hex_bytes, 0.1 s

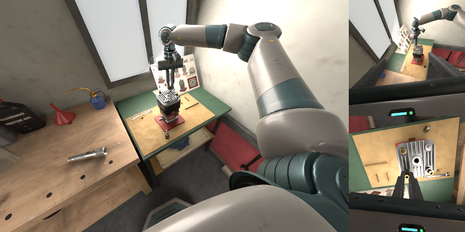R -23 387 598, 0 100 0, -96 0 -29, 12. L -363 -7 229, 45 52 72, 85 1 -53, 128. Base. Head -24 47. Camera 644, 0 73 68, 100 0 0

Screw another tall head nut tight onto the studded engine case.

8008008008067FFA73F3D800800800800800800000800800800800800
